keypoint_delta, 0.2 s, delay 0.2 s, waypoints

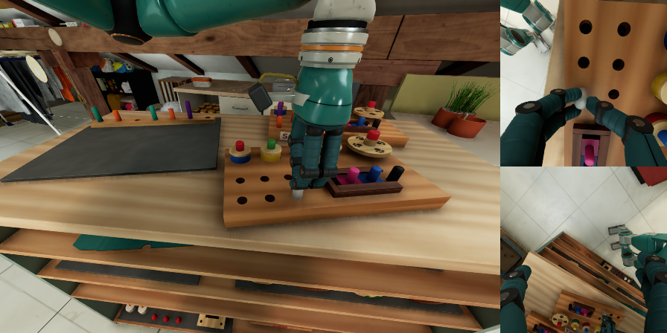R 386 -96 -123, 0 100 0, -85 0 -53, 126, tips 0 -75 146, 12 74 147, -12 74 147. L 77 167 206, -2 100 -3, -11 3 99, 4, tips 0 10 145, 12 -10 146, -12 -10 146. Base. Head 46 36. Camera 239, 0 59 81, 100 0 0

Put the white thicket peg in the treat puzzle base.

R501500501498500500498499500 L502507500499499496498499505t500501500i500499500m500499500 B501500500 E500500
